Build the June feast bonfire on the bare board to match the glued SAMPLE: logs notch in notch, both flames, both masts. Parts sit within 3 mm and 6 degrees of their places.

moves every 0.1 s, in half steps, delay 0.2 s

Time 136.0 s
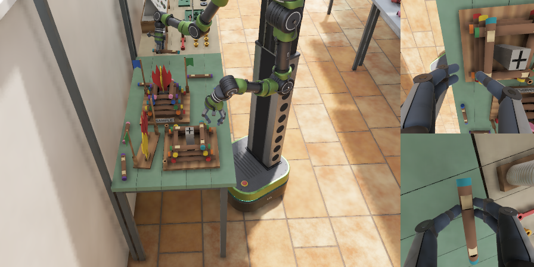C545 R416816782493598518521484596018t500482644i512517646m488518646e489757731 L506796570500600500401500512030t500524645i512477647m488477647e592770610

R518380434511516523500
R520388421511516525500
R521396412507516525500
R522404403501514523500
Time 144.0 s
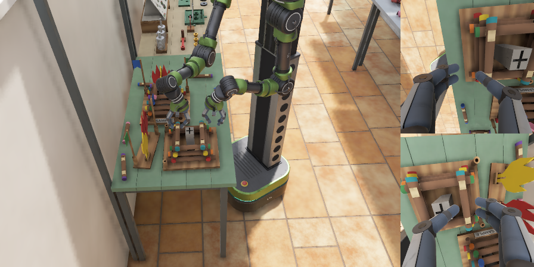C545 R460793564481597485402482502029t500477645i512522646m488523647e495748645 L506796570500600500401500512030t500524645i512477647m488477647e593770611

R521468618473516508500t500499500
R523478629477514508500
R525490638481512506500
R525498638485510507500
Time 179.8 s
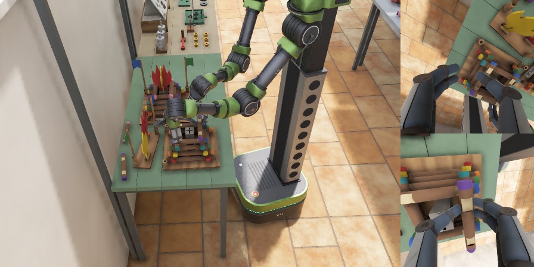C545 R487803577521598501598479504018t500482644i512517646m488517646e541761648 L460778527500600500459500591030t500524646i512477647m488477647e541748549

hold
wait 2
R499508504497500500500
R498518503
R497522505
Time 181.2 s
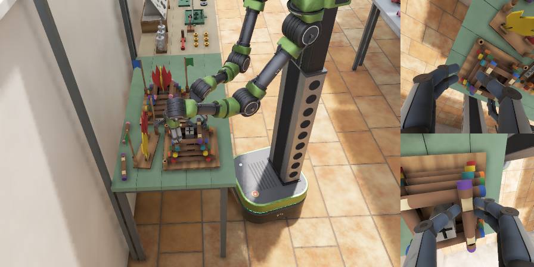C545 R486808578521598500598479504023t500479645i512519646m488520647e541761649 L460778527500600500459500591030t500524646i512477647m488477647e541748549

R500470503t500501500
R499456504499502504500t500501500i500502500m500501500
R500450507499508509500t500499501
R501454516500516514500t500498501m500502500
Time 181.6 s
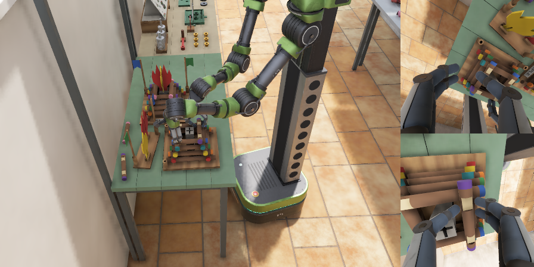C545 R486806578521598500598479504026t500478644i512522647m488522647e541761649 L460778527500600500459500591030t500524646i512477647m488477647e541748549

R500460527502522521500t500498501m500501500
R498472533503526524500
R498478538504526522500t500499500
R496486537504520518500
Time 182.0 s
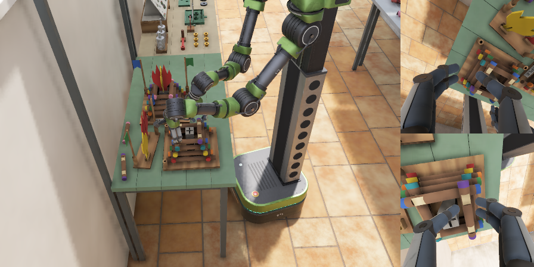C545 R485798581511599498599489495029t500477645i512523646m488523647e544763651 L460778527500600500459500591030t500524646i512477647m488477647e541748549

R497492532504514512500
R498496520
R500498510500504503500
hold
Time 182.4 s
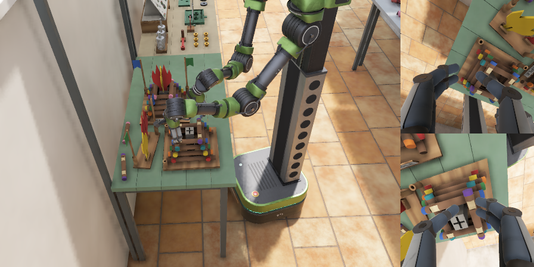C545 R484796586501600499599499484030t500476645i512523646m488523647e546764653 L460778527500600500459500591030t500524646i512477647m488477647e541748549

hold
hold
hold
hold
B502500503
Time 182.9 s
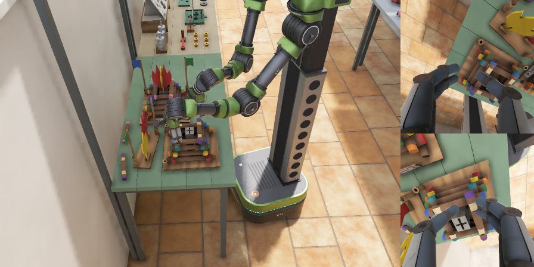C545 R484796587500600500598500482030t500476645i512523646m488523647e546764654 L460778527500600500459500591030t500524646i512477647m488477647e541748549

B509499513
B519498527
B529497542
B537497553
B544497562
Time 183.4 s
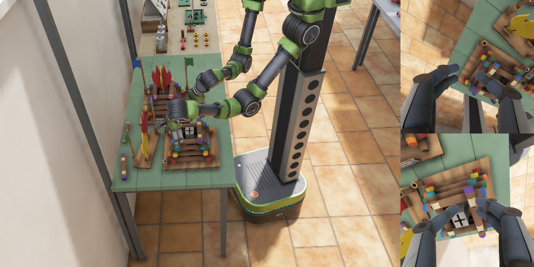C545 R483795582500600500599500486030t500476645i512523646m488523647e542764651 L461778522500600500455500589030t500524646i512477647m488477647e541748546

B548497568
B550498572
B550498573
B548498570
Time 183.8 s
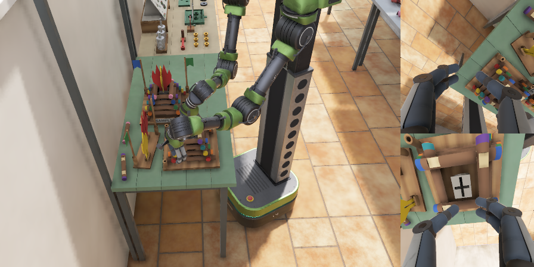C545 R476796557500600500600500503030t500476645i512523646m488523647e522764635 L465779494500600500440500580030t500524646i512477647m488477647e540747532

B543498563
B537498554
B530498543
B521498530
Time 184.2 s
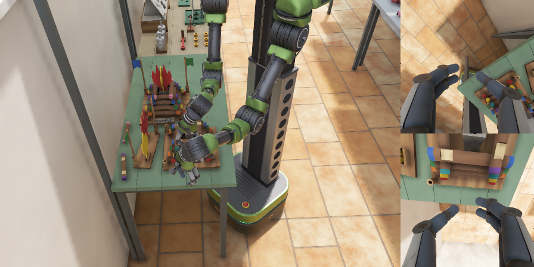C545 R475796525500600500597500526030t500476645i512523646m488523647e501764609 L479778462500600500423500564030t500524646i512477647m488477647e544747513

B510498516
hold
hold
hold
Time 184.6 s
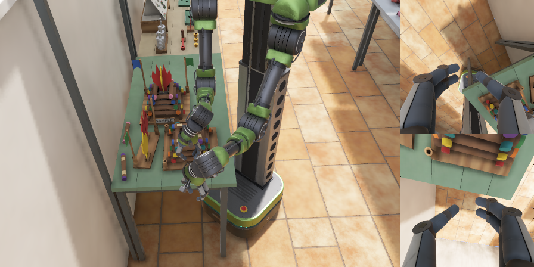C545 R476796513500600500594499533030t500476645i512523646m488523647e497764602 L485779450500600500419500558030t500524646i512477647m488477647e545747509

hold
hold
hold
hold
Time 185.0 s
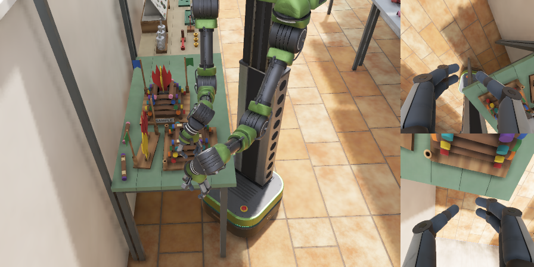C545 R477795515500600499594500533030t500476645i512523646m488523647e498764603 L486778452500600500419500558030t500524646i512477647m488477647e546747510

R502500501
hold
hold
hold
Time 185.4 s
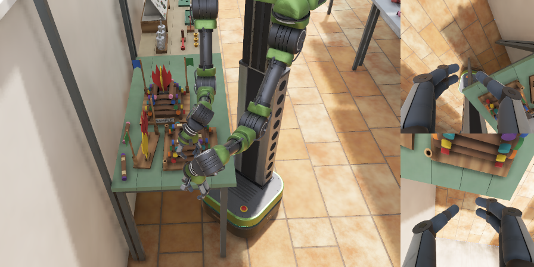C545 R477796514500600500594500533030t500476645i512523646m488523647e497764603 L485778451500600500419500558030t500524646i512477647m488477647e545747509

hold
R487494498
R470486498
R443472497
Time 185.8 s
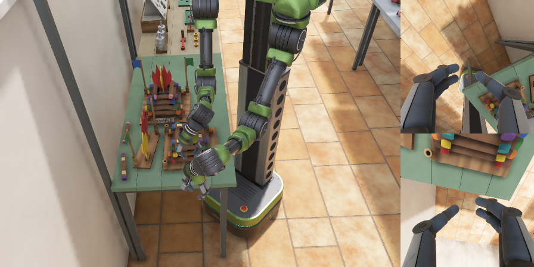C545 R477796514500600500594500533030t500476645i512523646m488523647e497764603 L486778451500600500419500558030t500524646i512477647m488477647e545747509

R421462498501500498500
R398452501500502497500
R383448505501502496500
R379446512499502494500
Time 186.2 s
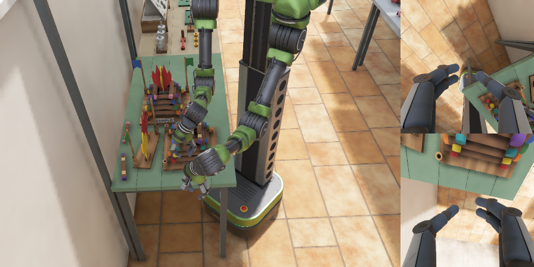C545 R466791514501600500594499533030t500476645i512523646m488523647e493763600 L486778451500600500419500558030t500524646i512477647m488477647e545747509

R378444516499504494500
R379444522499504494500
R378442526499504494500
R381444533499504494500
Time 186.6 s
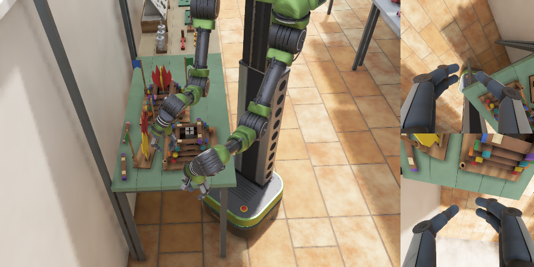C545 R447782516504600499595496532030t500476645i512523646m488523647e486761596 L485778451500600500419500558030t500524646i512477647m488477647e545747509

R382446539500504493500
R384446543500504493500
R385446548500504493500
R386448554500504493500
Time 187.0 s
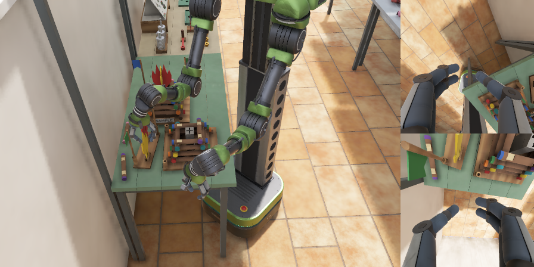C545 R426772521509600499595492530030t500476645i512523646m488523647e475756593 L485778451500600500419500558030t500524646i512477647m488477647e545747509

R388452558500504493500
R392466563500504493500
R396484566499504494500
R414522559499504494500
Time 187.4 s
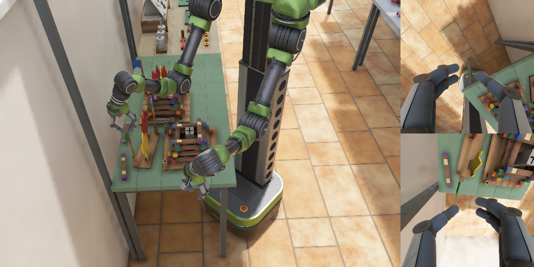C545 R402762532514599498595487527030t500476645i512523646m488523647e458749592 L485778451500600500419500558030t500524646i512477647m488477647e545747509

R438558546499504494500
R466594527499502494500
R486618512497502493500
R498632503497504493500
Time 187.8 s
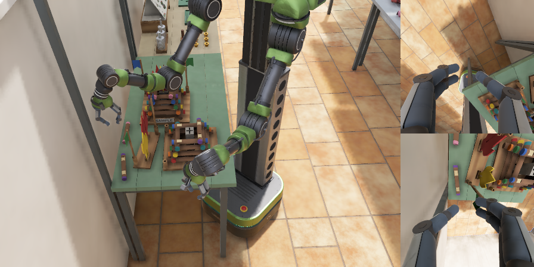C545 R388765541518598498595483525030t500476645i512523646m488523647e453748596 L485778451500600500419500558030t500524646i512477647m488477647e545747509

R502636501499504494500
R503636500499504494500
R503636500499504494500
R503636500
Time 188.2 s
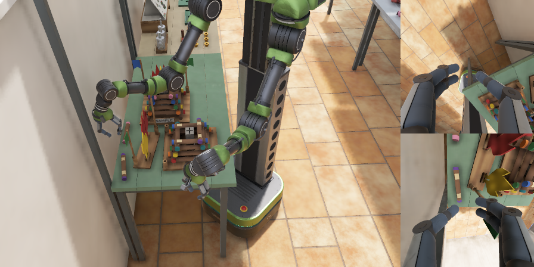C545 R386787542523597497595479523030t500476645i512523646m488523647e455752601 L485778451500600500419500558030t500524646i512477647m488477647e546747509

R503636500498502496500
R503626500
R502614501498502499500
R504588501
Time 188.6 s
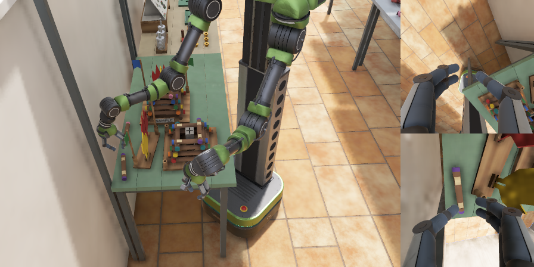C545 R386812542526596496594475522030t500476645i512523646m488523647e456753602 L485778451500600500419500558030t500524646i512477647m488477647e545747509

R504562501
R503532500
hold
hold
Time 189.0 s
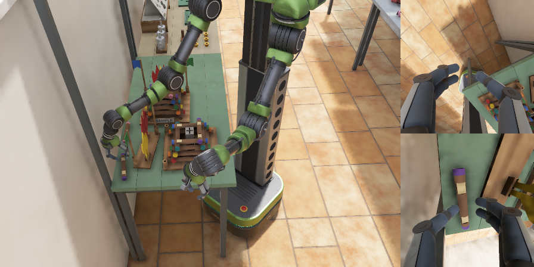C545 R387829542527596495594474521030t500476645i512523646m488523647e454751601 L485778451500600500419500558030t500524646i512477647m488477647e546747509

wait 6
R504500498
hold
hold
hold
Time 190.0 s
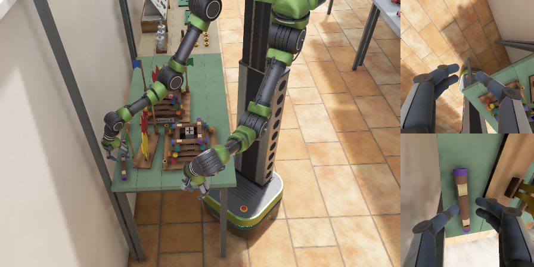C545 R387831542527596495594475521030t500476645i512523646m488523647e454751601 L485778451500600500419500558030t500524646i512477647m488477647e545747509

R503508500
R502520501
R502532501
R500538500
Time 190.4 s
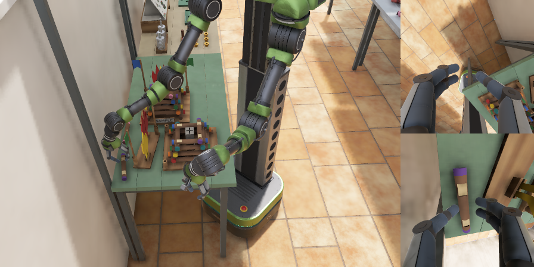C545 R387832542527596495594475521030t500476645i512523646m488523647e453750600 L485778451500600500419500558030t500524646i512477647m488477647e545747509

R500534500
R502526501
R503516500
hold
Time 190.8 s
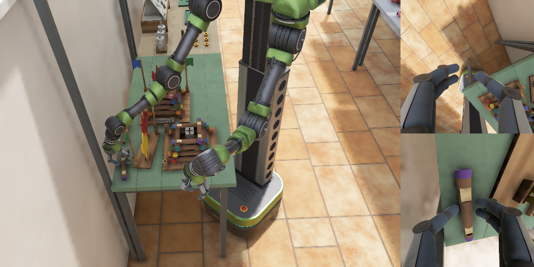C545 R387838542527596495594474521030t500476645i512523646m488523647e451748599 L485778451500600500419500558030t500524646i512477647m488477647e545747509

Rt500498501
Rt500502501i500496500m500496500
Rt500503501m500495500
Rt500504500i500496500m500495500
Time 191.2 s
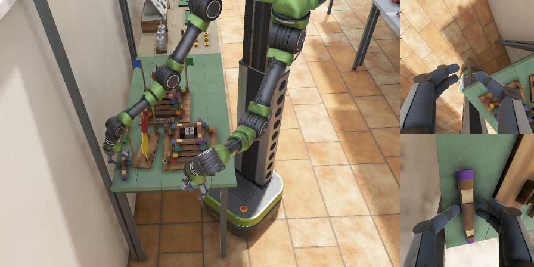C545 R386839542526596495595475521027t500478645i512523646m488522647e451747598 L486778451500600500419500558030t500524646i512477647m488477647e545747509

Rt500504500i500496500m500495500
Rt500499500i500501500m500498500
Rt500507497i500494498m500494497
R506504502t500516494i500487496m500487495
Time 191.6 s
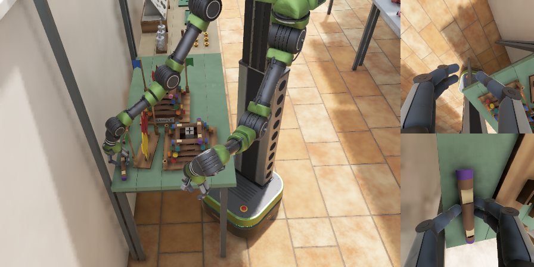C545 R386839542526596495595475521021t500481645i512520647m488519647e451747598 L485778451500600500419500558030t500524646i512477647m488477647e545747509

Rt500522490i500482493m500483493
Ri500484494
Ri500483494
Rm500483494
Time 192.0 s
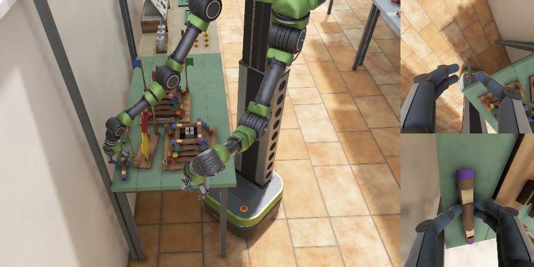C545 R386839542527596495594475521018t500483644i512518646m488517646e451747598 L485778451500600500419500558030t500524646i512477647m488477647e545747509

hold
hold
R504498501
R504494501
R504482501
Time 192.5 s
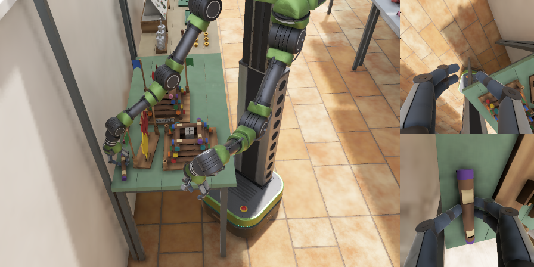C545 R386839542527596495594475521018t500483644i512519646m488517646e450747598 L485778451500600500419500558030t500524646i512477647m488477647e545747509

R503464500
R503434500
R504408501
R503384502
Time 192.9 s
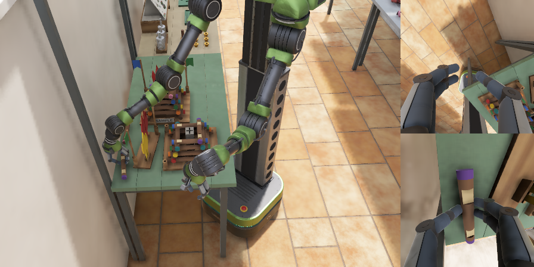C545 R387835542527596495594475521018t500483644i512519646m488517646e452749599 L485778451500600500419500558030t500524646i512477647m488477647e545747509

R505370503501502498500
R507362505
R509362509501504498500
R512362511
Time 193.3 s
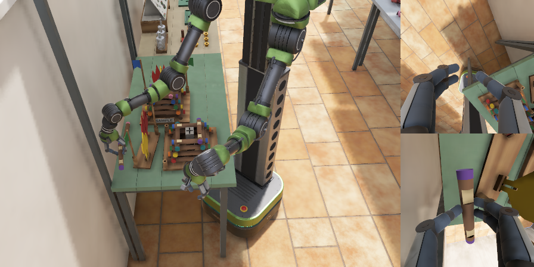C545 R387815543527596495595475521018t500483644i512519646m488517646e456753602 L485778451500600500419500558030t500524646i512477647m488477647e545747509

R514362515500504500500t500519492i500483493m500482493
R518362520500504500500
R521366525501504498500
R529370535501504498500
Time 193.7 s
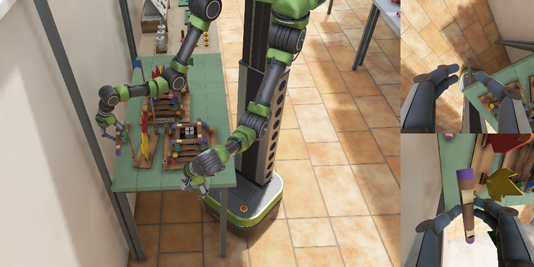C545 R389791545526596494595475519018t500483644i512518646m488517646e457754603 L485778451500600500419500558030t500524646i512477647m488477647e545747509

R538380547501504498500
R554406565501506498500
R568436580
R583472591501504498500
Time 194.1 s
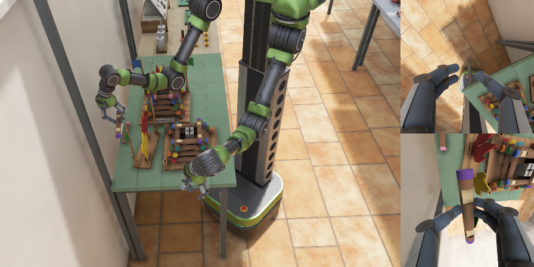C545 R394769551526596493596475516018t500483644i512518646m488517646e456753603 L485778451500600500419500558030t500524646i512477647m488477647e545747509

R593498593500504500500
R607514584498504503500
R619518570495504507500
R631520547495504507500
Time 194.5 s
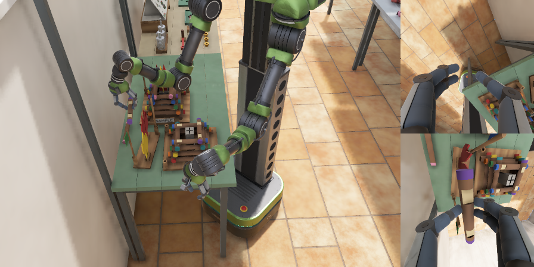C545 R408764567525596492596476513018t500483644i512518646m488517646e463759611 L485778451500600500419500558030t500524646i512477647m488477647e545747509

R637520529495504507500
R637524507
R634530495498502499500
R625548486504504491500
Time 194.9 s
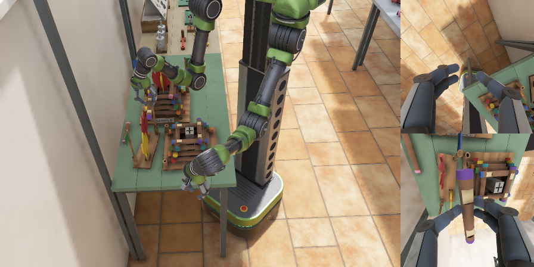C545 R433768575520597488598481512018t500483644i512518646m488517646e486769625 L486778451500600500419500558030t500524646i512477647m488477647e545747509

R612570484508506486500
R591594486508506489500
R569612490505504493500
R543618494502502497500
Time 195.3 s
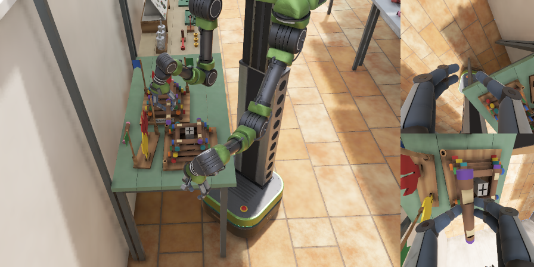C545 R452776573524596490597476509018t500483644i512518646m488517646e496771633 L486778451500600500419500558030t500524646i512477647m488477647e545747509

R527612497
R514590498
R507564497
R502536497
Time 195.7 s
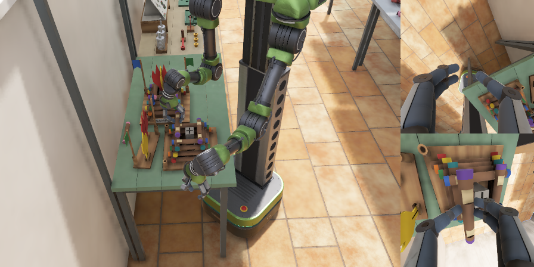C545 R459796573526596492596474507018t500483644i512518646m488517646e504770645 L486778451500600500419500558030t500524646i512477647m488477647e545747509

hold
hold
hold
Rt500518493i500482493m500482492
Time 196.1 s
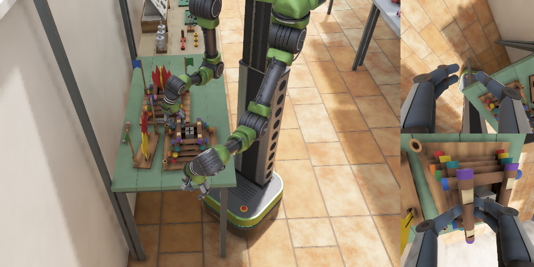C545 R460803573526596491596474507018t500483644i512518646m488517646e506770648 L486778451500600500419500558030t500524646i512477647m488477647e545747509

hold
hold
hold
hold
R500500497
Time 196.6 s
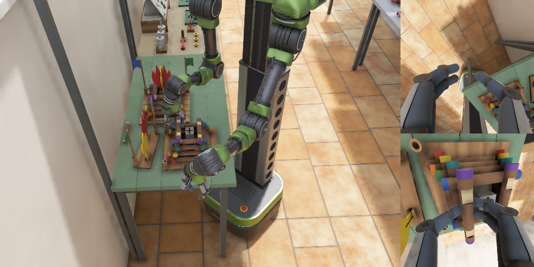C545 R460802573526596491596474507018t500483644i512518646m488517646e506770648 L486778451500600500419500558030t500524646i512477647m488477647e545747509

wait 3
R501510498500502500500 L508490499
R504520498 L521482498499500502500
R504526498 L550482499490502510500
R504524498t500515495i500487495m500487495 L579492502478506521500
R503520500t500505499i500495499m500495499 L608508510464514526500
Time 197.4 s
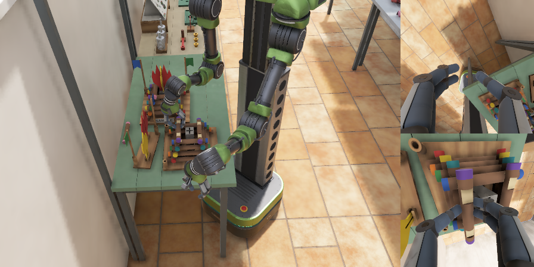C545 R460804572526596491596474506018t500483644i512518646m488517646e506770648 L487776451500600499419500558030t500524646i512477647m488477647e546748509

R503516500t500499500i500501500m500501500 L623520516453524528500
R500510500t500498500i500502500m500502500 L621528523444534519500
R498506499t500497500i500503500m500503500 L612532526437540509500
R497504498 L595532526436546494500
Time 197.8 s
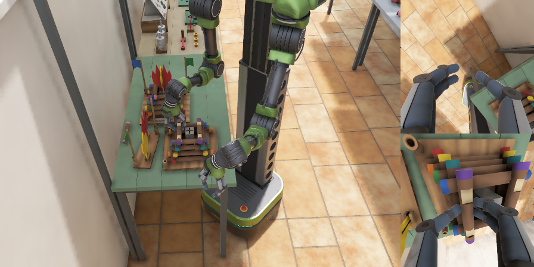C545 R460808572526596491596474506020t500481645i512519646m488517646e507770649 L503776452485597481423501564030t500524646i512477647m488477647e559759521

R495500497i500502500m500502500 L581532524437548482500
R497486498 L568528519441552473500
R499470494 L560526518444552468500
R497452483500502500500m500501500 L554522517451554462500
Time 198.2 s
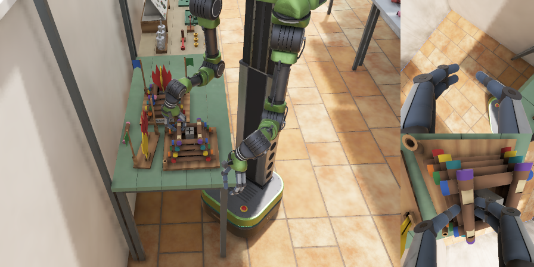C545 R460808573526596491596474506026t500478645i512522646m488521646e507770649 L521781456475584451442528577030t500524646i512477647m488477647e572768541

R497442466499506502500t500499500m500502500 L549522518454554458500
R492436438496514502500t500498500i500501500 L543520516459556454500
R488436413490522503500 L541520515464556450500
R485438394488530504500 L538518515471556448500
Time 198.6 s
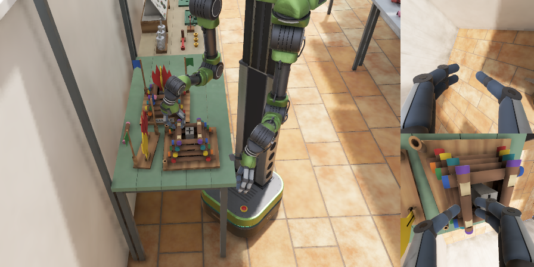C545 R459801570526596490597475505027t500478645i512522646m488522646e504770646 L531785460473571434478562576030t500524646i512477647m488477647e577771556

R485440384487534505500 L538516515475556445500
R483444380485536507500 L538516515482556443500
R485446379487536508500 L540518516487556442500
R485452386488532506500 L539516518494556439500
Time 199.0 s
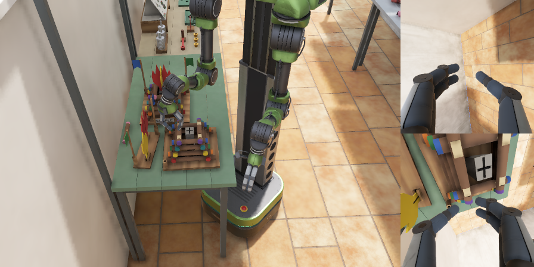C545 R457790554521596480597477491029t500476645i512523646m488523646e496771632 L538788463470566431524575561030t500524646i512477647m488477647e580771564

R488458396491526506500 L540518519500556438500
R489468419494518505500 L544518521507556439500
R492478443 L546520525511556439500
R496488468 L551522532520554441500
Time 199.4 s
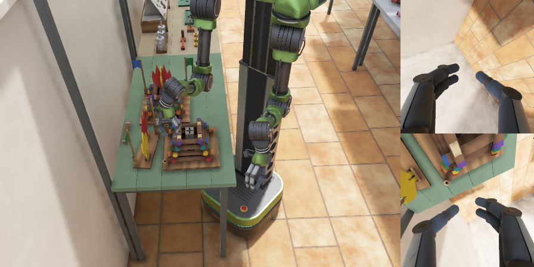C545 R454781534512595470594479473029t500476645i512523646m488523646e490768615 L545790467472572437567562541030t500524646i512477647m488477647e582771567

L557526538526552443500
L565532546535552447500
L571538555544550452500
L576546566549546462500
